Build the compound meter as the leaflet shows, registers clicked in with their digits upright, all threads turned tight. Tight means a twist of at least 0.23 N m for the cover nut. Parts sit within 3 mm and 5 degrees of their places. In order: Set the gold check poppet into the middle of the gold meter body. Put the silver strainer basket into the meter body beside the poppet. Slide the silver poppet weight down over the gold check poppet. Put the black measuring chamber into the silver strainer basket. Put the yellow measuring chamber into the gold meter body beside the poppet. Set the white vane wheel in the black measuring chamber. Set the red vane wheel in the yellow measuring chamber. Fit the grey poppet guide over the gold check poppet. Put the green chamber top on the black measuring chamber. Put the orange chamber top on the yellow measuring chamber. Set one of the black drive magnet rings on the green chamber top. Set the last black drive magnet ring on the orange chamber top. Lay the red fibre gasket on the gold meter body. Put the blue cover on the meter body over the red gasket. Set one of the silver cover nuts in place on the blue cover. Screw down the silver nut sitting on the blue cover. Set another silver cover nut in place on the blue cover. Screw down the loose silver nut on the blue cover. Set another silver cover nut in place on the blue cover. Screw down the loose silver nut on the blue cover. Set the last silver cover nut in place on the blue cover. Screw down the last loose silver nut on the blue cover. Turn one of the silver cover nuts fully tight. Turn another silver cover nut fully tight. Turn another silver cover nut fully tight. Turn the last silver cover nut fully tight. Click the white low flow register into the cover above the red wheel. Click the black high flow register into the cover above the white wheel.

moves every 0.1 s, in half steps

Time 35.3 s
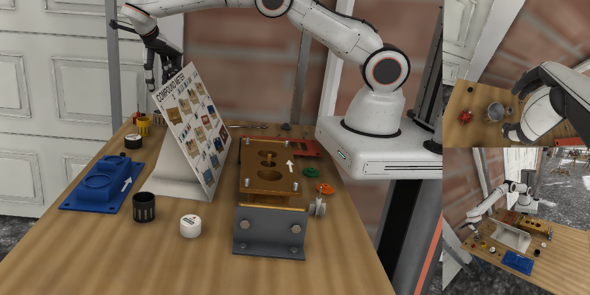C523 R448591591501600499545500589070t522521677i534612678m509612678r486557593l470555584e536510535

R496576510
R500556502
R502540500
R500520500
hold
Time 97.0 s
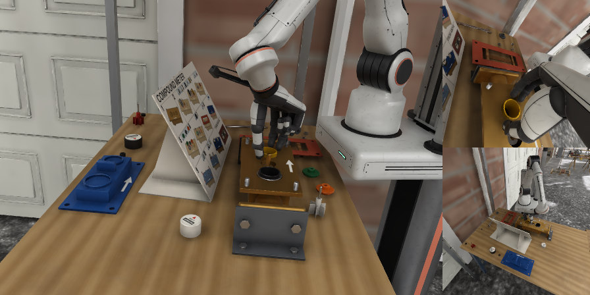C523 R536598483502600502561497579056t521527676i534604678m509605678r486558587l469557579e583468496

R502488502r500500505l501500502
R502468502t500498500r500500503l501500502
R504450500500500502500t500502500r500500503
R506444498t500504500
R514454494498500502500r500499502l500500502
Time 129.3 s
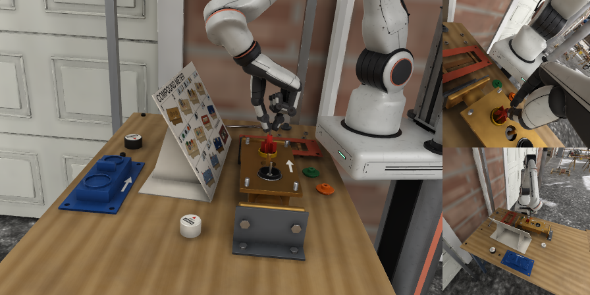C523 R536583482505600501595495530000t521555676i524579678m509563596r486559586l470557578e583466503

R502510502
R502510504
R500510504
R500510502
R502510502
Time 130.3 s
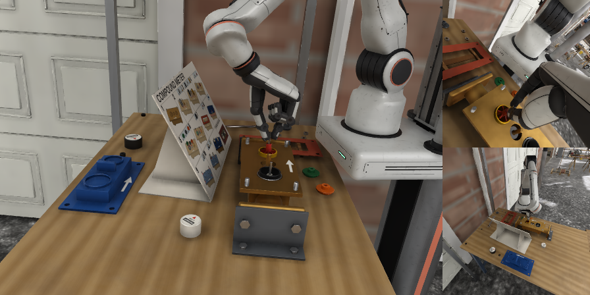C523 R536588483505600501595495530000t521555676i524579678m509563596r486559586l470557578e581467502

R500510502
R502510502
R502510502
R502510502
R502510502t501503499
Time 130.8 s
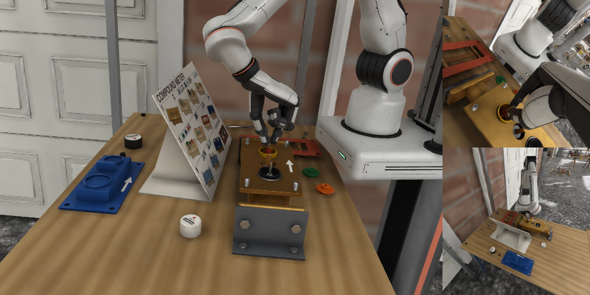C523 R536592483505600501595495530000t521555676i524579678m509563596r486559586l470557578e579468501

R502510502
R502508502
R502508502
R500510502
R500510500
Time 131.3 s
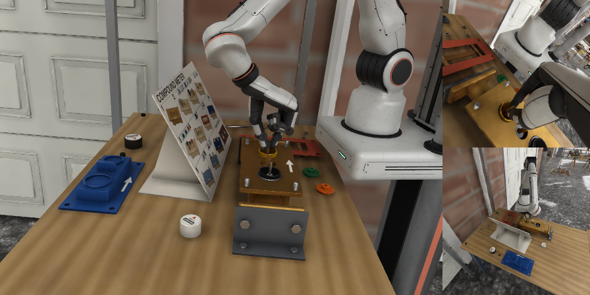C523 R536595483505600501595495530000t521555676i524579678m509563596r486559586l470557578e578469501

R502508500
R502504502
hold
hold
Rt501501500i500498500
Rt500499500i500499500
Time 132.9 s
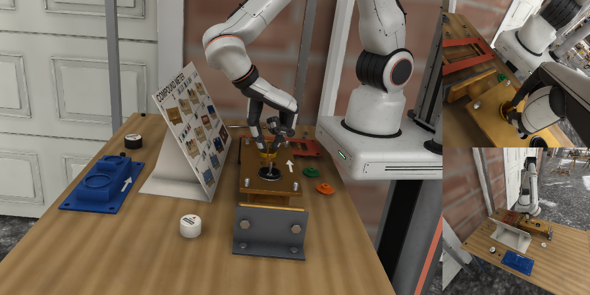C523 R536595483505600501595495530006t521547676i522586678m509563601r486559591l470555583e577469500

R502452498500500502500i499501500m500500503r500499502
R504444494500500504500
R508454488500500504500t500501500m500500502r500499501
R510476480498500504500m500499502r500499501
R508492482498500504500
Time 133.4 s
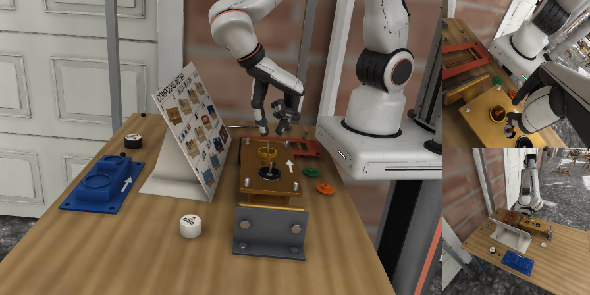C523 R537584480502600500595498530007t521546677i522587678m509562604r486558593l470555584e585466503

R506498492500500502500
hold
hold
hold
Rt500498500i500503501
Rt500485502i499518503
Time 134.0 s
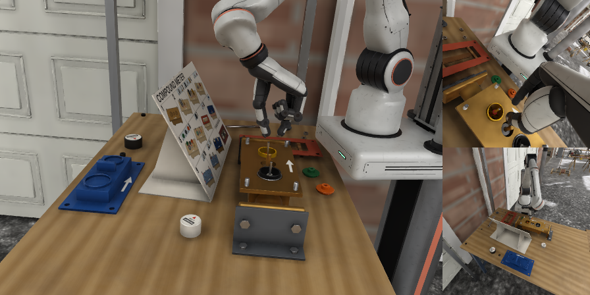C523 R538584478501600500595500530008t521546677i522588679m509562606r486557594l470555584e586465503

Rt499464503i498540503
Rt500449500i499552498
Rt501453496i501543494
hold
Ri501509498
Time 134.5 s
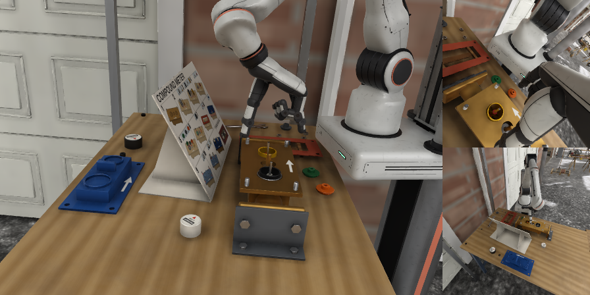C523 R538584478501600500595500530096t522487676i522647676m509562606r486557594l470555584e586465503

Rt500496499
hold
hold
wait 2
R506490520500502500500t500511502i500488502
R511482542t500516502i500483502
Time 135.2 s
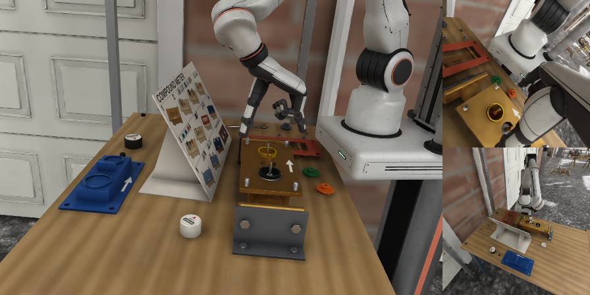C523 R538583480501600500595499530096t522487676i522646677m509562606r486557594l470555584e587465503

R517482568500504500500t500516501i500484501
R523490584500506500500t500510500i500489500
R523496592500506500500t500510500i500489500
R525498594502508500500t500511500i500488500
R525500596502508498500t500511500i500489500
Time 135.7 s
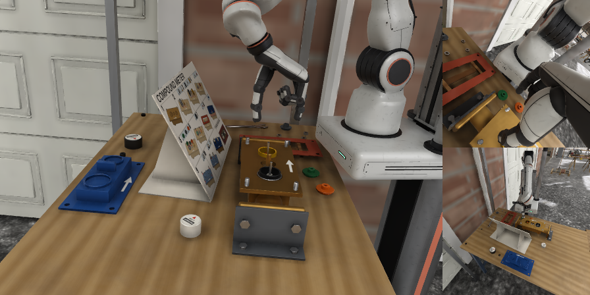C523 R543581501500600498597501525062t522508677i522622678m509562606r486557594l470555584e597461512

R525500596502508498500t500509500i500489495
R525500596504510498500t500508499i500488488
R525500596504510500500t500509494i501488481
R523502594504510500500t500510488i502489484
R523502596504510498500t501509484i502490491
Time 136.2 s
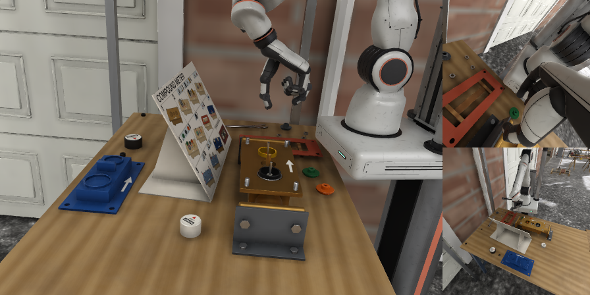C523 R550581527500600498599501516036t522524671i523601660m509562606r486557594l470555584e604460517

R525504596504510498500t500504491i501491497
R525506596504510500500t501505489
R523508594504510500500t501509493
R523512596502510498500t502511494
R523516594502510498500t499499502i500498499
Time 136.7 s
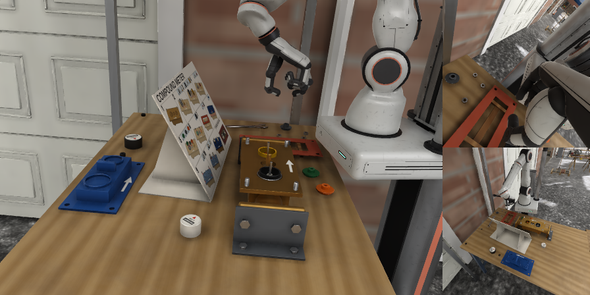C523 R557583553500600498600500506020t524536655i524593657m509561606r486557594l470555584e604460521

R523518594504510498500t499497502i501496498m500500497r500500497l500501498
R523522592504510500500t500498499i500499500m500501500r499500500l500500501
R523528590504510500500t502507497i500501500r500500501l500500501
R521536588504508500500t501503497i500499500m500500501r500500501l500500501
R519544584504508500500t501504499i500501500m500500501r500500501
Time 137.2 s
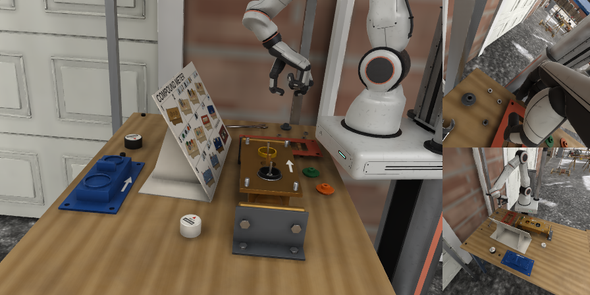C523 R563589575500600498600500498018t524538655i524592656m509562605r486557594l470555585e597462529

R519552578504508498500i500498500m500499500r500500499
R517560570504508498500t500504499i500497499m500500497r500501497l501500497
R515568558502506500500t500504499i500496499m500499495r500500496l501501496
R513574546502506502500t500501500i500502500m500501501r500500501l501500501
R508572532504506500500t500499501l500500502
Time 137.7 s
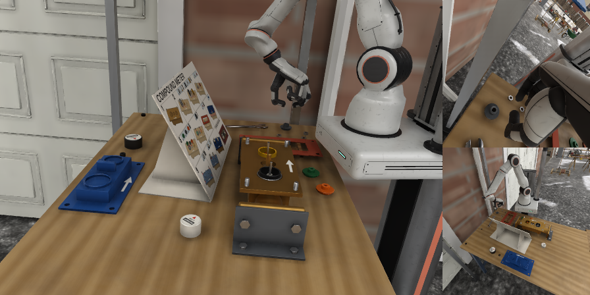C523 R568607595501600498599499490012t524542654i525589655m509561602r486557591l470556582e585469545

R504562518504504500500m500500503
R502548508m500500501l500500501
R500534502
R500518500
hold
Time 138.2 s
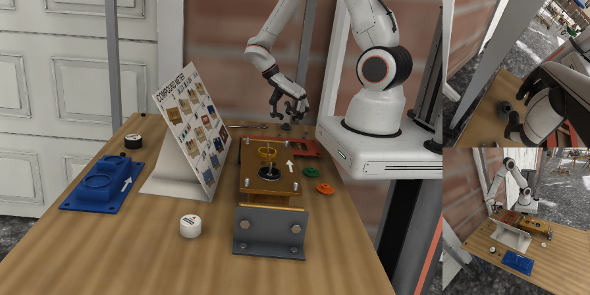C523 R568619598501600499599499488015t524541655i525593656m509562605r486557594l470556585e579474552

hold
hold
hold
R500500498500502500500
R500500496
hold
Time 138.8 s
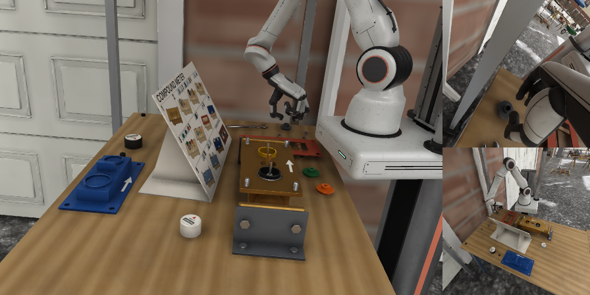C523 R568620598501600500599499487015t524540655i525593656m509562605r486557594l470556585e579474552

hold
hold
R500500502
R500500506
R498502508
R498504508
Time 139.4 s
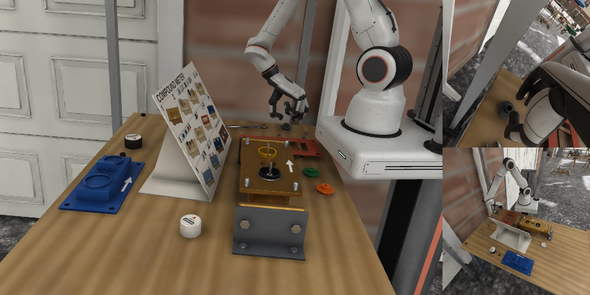C523 R568620599501600500599499487015t524541655i525593656m509562605r486557594l470556585e579475553

R500506508
R500506504
R500508500
R500510498
R500510498
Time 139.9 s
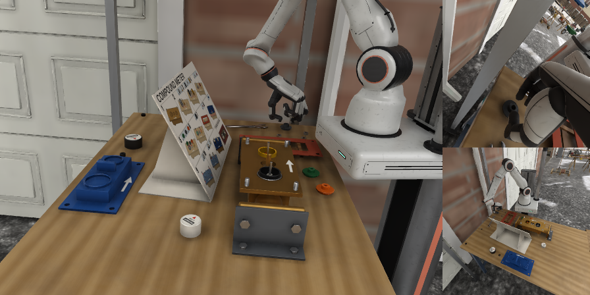C523 R568622600501600500599499487015t524541655i525593656m509562605r486557594l470556585e578477555

R502510500
R502510500
R500510498
R500510498
R502510498
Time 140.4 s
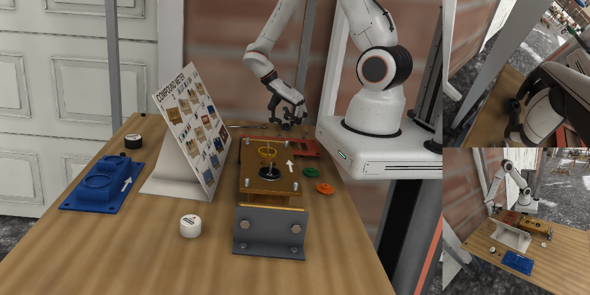C523 R568626600501600500599499487015t524541655i525593656m509562605r486557594l470556585e576478556

R502510500
R500510500
R500510498
R500498498
Ri499500502
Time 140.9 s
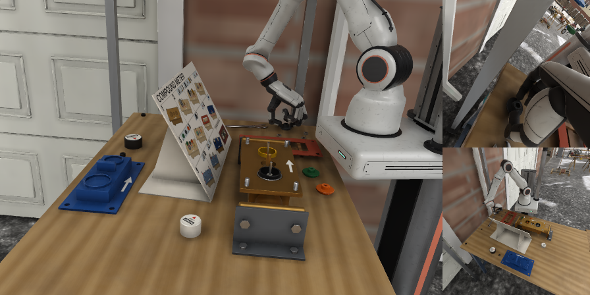C523 R568627600501600500599499487015t524541654i525593656m509562605r486557594l470556585e575479557

hold
hold
hold
hold
R500506498t500505500i500495500
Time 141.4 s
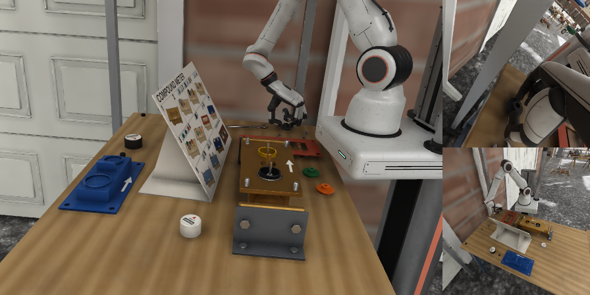C523 R568627600501600500599499487015t524541655i524592656m509562605r486557594l470556585e575479557

R500510498
hold
Ri500497501
R502508498i500502502
Rt500501501
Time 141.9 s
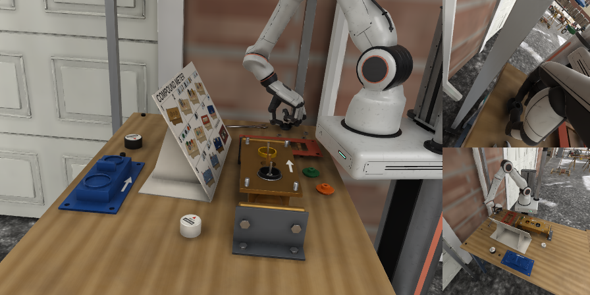C523 R568627600501600500599499487007t524546654i525587655m509562605r486557594l470556585e575479557

Rt501498500i500501501
Rt501500500i500498500m500500497r500500497l500500497
R502506500i500497500m500499495r500500496l501500496
R500502500t500502500r500500496l501501496
R500496500i500498501m500500495r500500496l501501496
R500486498t500503500m500500495r500500496
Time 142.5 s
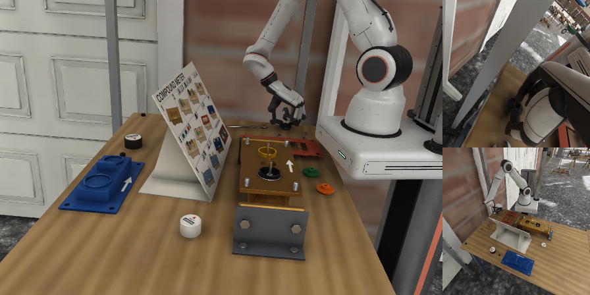C523 R568627600501600500599499487006t525546653i526585655m509561600r486557589l470557580e575479557

R500470498500498502500i500497500r500501496l501501497
R500454494t500502500i500498500m500500496r500501496l500501497
R494436480500498500500m500501498
R483424460500496500500r499501499
R473432438500494500500m500501501l500500501
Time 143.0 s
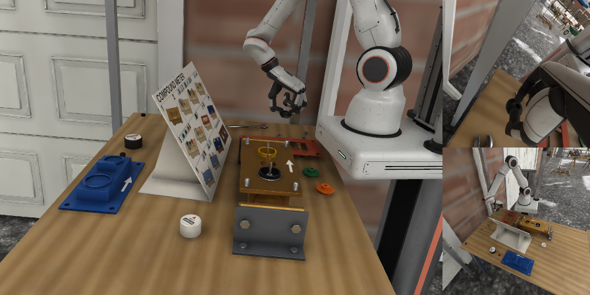C523 R565611594499600500599501490007t524546654i525586657m509562594r486558584l469558576e582471547

R465450423500494500500t500503499i501497498m500501500
R459466413500492500500r500501499l501500500
R459478409498492500500i501496498m500501498r500502498l501500498
R459488409498494500500t500504499m500501497r500501497l501501497
R459496411498494500500m500501496r500501497l500501497
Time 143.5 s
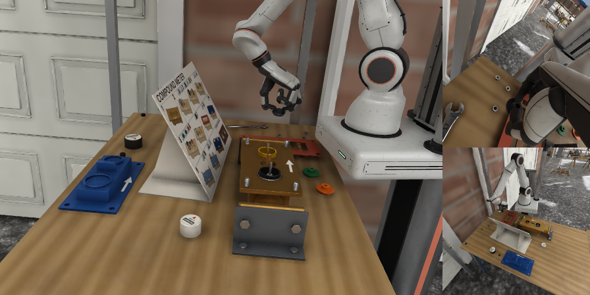C523 R555604573500600501600500496007t524546654i526585656m509563593r486560583l470558575e585466533

R463502421i500496499r500501497
R471506434496496500500m500500498
R479512454
R486516470
R494512486498500502500
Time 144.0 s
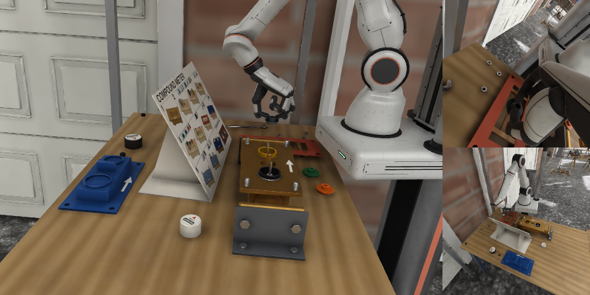C523 R547607557500600500600500499007t524546654i525585656m509564590r486560580l469559573e581467529

hold
Rr499501499
Rt500502500i500498499m500500502r499500501l501500501
Rm500499504r500499503l501499502 B499501500
Rm500499505r500499504l501498503 B492505500
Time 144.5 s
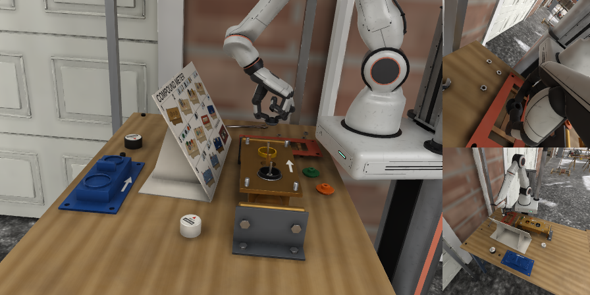C523 R548607557500600500600500499007t524546655i525585656m509563592r486560582l469559574e581467529

Rm500499504r500499503l501498503 B479511500
B465518500
B457523500
Rm500500501r500500501l501500501 B457523500
B465520500
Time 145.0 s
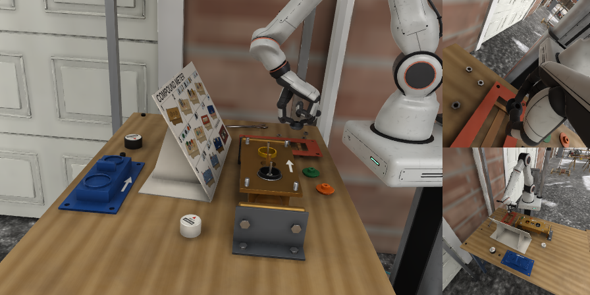C523 R567607550499600500600501499007t524546655i525585656m509562595r486559585l470557577e600467522

B477513500
hold
hold
hold
hold
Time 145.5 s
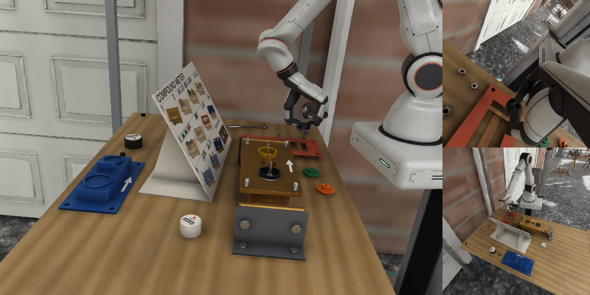C523 R572607548499600500600501499007t524546655i525585656m509562596r486559585l470557577e606467519

hold
hold
hold
R500496500
R498476496
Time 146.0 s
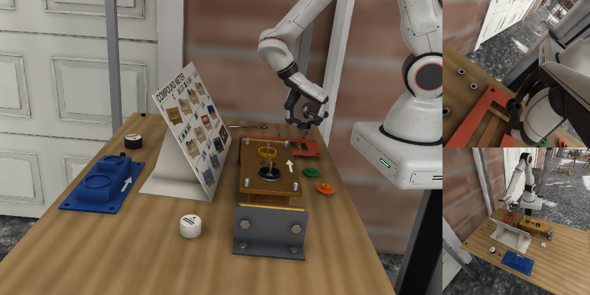C523 R573606547500600500600500499007t524546655i525585656m509562596r486559585l470557577e606467519

R496452488500498500500
R485438464500496498500
R475436442500494498500
R465448425500494500500t500503498
R461464415500494500500i501496498m500500499r500500499l500501499
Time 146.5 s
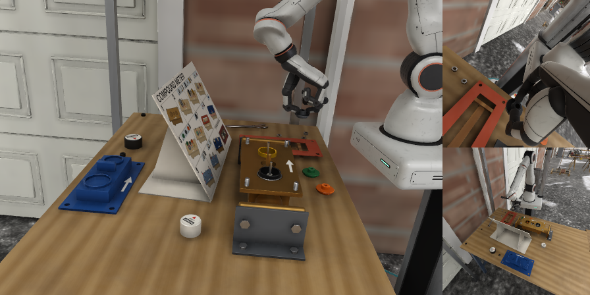C523 R566591534499600500600501504006t524546655i525585656m509562596r486559585l470557577e614463513

R459478407500494498500t501504498m500501498r500501498l500501498
R457488405498492500500m500501496r500501497l500501497
R457496405498492500500i501496498m500501496r500501496l500501497
R457498405498492500500t500504499m500501496
R457500405498492500500r499501497l500501498
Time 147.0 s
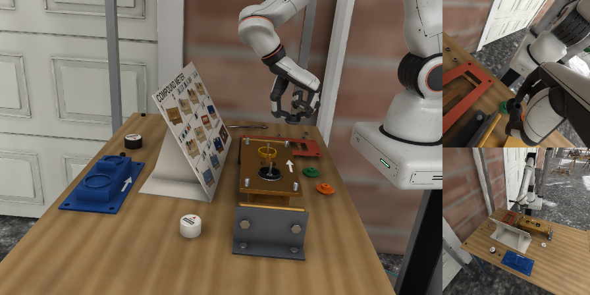C523 R554589508501600502599499512007t524546654i526585656m509564590r486560581l469559574e607466505

R457500405496492502500
R456500403496492502500
R457500407498492502500
R457500407498492502500
R459500409496494502500
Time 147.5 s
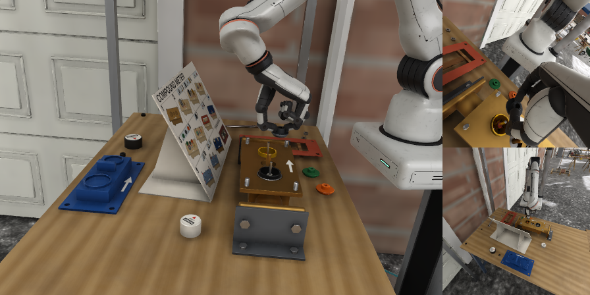C523 R542589482501600501598499519007t524546655i526585656m509564590r485561580l469559573e596472495

R465504421496496502500
R471508434498496502500
R479512452
R488514470
R496510488
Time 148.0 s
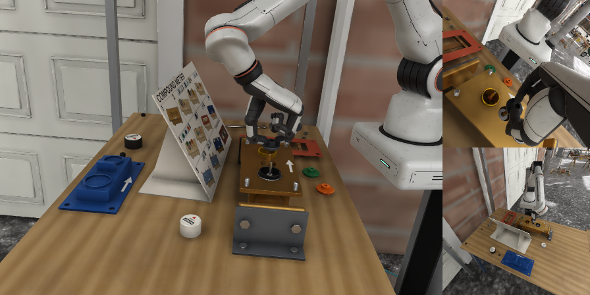C523 R535592468500600501598499521007t524546655i526585656m509564590r485561580l469559573e589478488

R500502498
Ri500496499
R502498502498498500500t500502499i500498499m500499501r500500501l501499501
Rm500499503r500499503l501499503
Rm500499505r500499504l501498504
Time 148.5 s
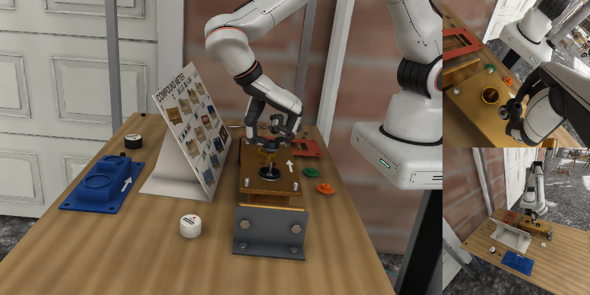C523 R535592468500600500598500522007t524546655i525585656m509563592r486560582l469558574e589478488

Rr500499504
hold
R502498504m500500502l501500501
hold
R502498504
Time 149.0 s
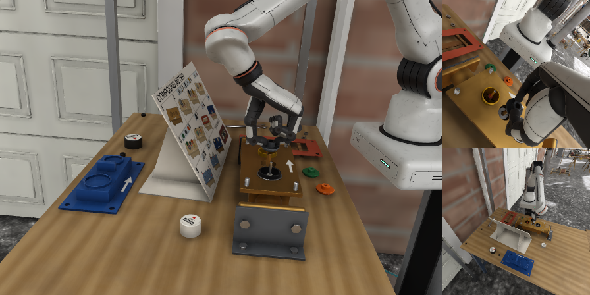C523 R535592468500600500598500522007t524546654i525585656m509563596r486559585l469557577e589478488

hold
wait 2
R502500502500500502500
R502504500500500506500
R502506500
R502508502
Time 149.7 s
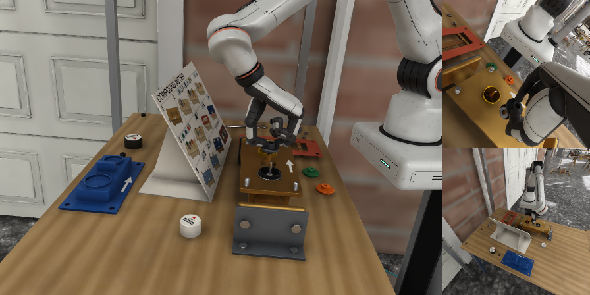C523 R535593468498600500598502522007t524546654i525585656m509563596r486559585l469557577e590478488

R502510502
R502510502
R502508502
R502508502
R504508502
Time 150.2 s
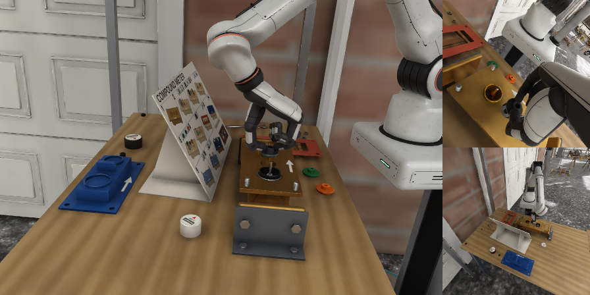C523 R535596468498600500598502522007t524546654i525585656m509563596r486559585l469557577e588479487

R504508502
R502508502
R502508502
R502510502
R504510502
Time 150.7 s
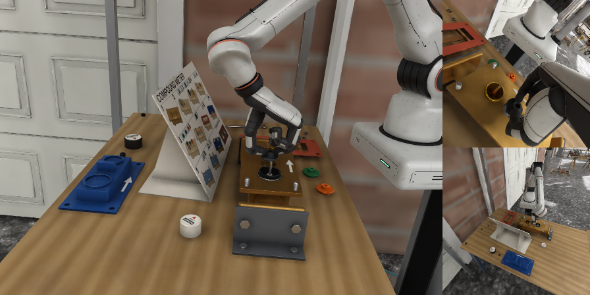C523 R535599468498600500598502522007t524546654i525585656m509563596r486559585l469557577e587479487

R504508504
R502508502500500502500
R502508502
R502508502
R502508502
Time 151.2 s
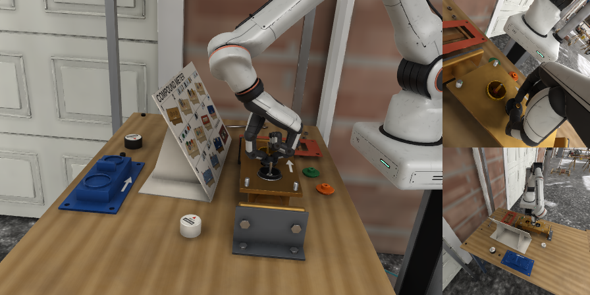C523 R535601468497600501598503522007t524546654i525585656m509563596r486559585l469557577e587480487

R502510502
R502508502
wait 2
Rt501504499i500497499
R504500502m500500498r500500499l501500499
R504500504m500500497r500501498l501501498
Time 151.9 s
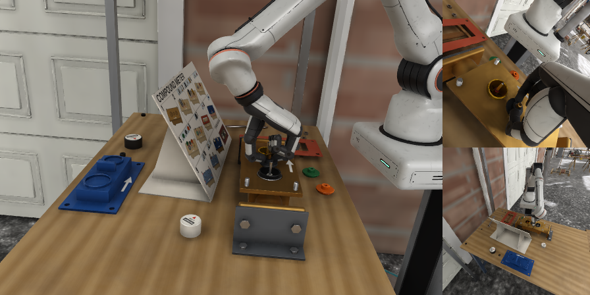C523 R535603468497600501598503522007t524546654i525585655m509563596r486559585l469557577e586481486

Rt501505498i501496499m500500496r500501497l500501497
R500500504m500501496r500501497
R498500504m500501497r500501497l500501498
R498500502t500505499m500501498r500501497l500501498
R498500500
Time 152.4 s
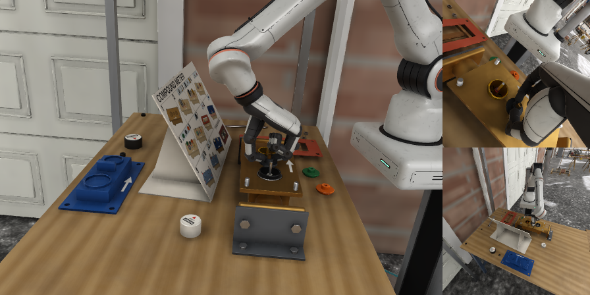C523 R535603468497600501598503522007t525546654i526585655m509564591r486560581l469559574e586481486

R500500498
R504502498
R506500498
R506500500
R506500502
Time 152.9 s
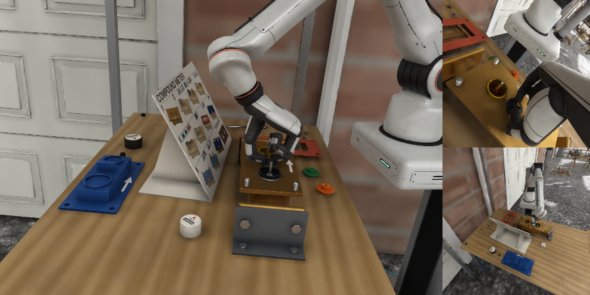C523 R535603468497600501598503522007t524546655i526584655m509564590r486561580l468559572e586481486

R506500504
R504500506
R500502504
hold
R500500502
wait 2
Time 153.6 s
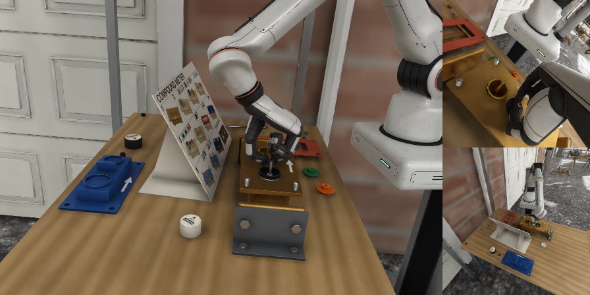C523 R535603468497600501598503522007t524546655i526585655m509564590r486561580l468559572e586481486

R502498502
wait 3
Rm500500499
Rt500502499i500498499
Rt500499500i500501500m500500501
Rm500500501
Rt500498500i500502500
Rt500498500i500502500
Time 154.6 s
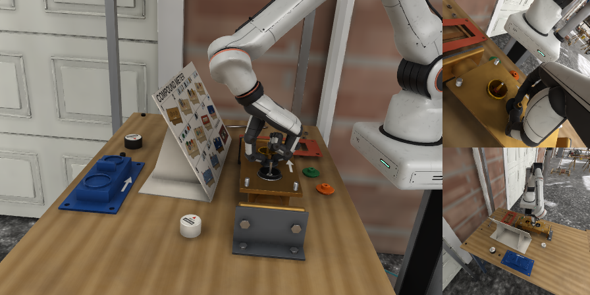C523 R535603468497600501598503522009t524545655i526586656m509564590r486561580l468559572e586481486

Rt500496500i499504500
Rt500495500i499507501m500498506r500497504l500500503
Rt500497500i498508501m500499508r500497509l500499505
Ri499507501m500500508l501498505
Ri499505501m500500508l502497508
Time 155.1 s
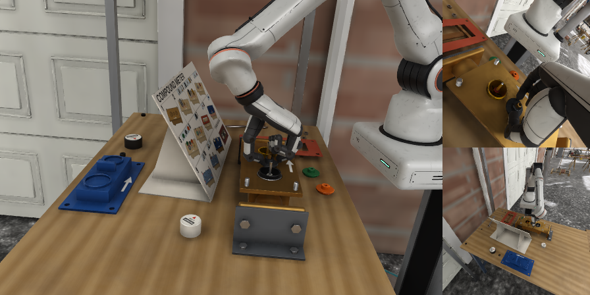C523 R535603468497600501598503522018t524540655i524595656m509563599r486558588l469558578e586481486

Ri499503501m499499507r500500503
Ri500499501r500500503l501499505
R502486502i500497500m500500503r500500503
R500466502r500500503l500500502
R500450500m500500501r500500503
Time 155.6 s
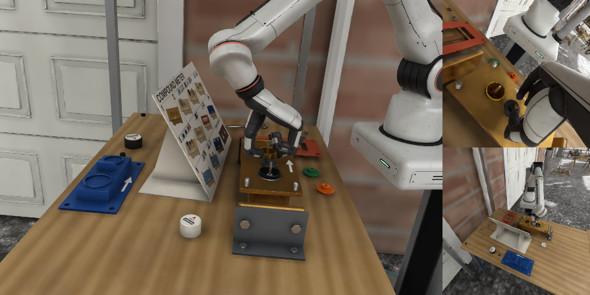C523 R535599468497600500598503522017t524540655i524594657m509562605r486558592l470556584e588479487

R502446494498500496500
R504458486
R506478480500500496500
R506492482
R504498492500500498500
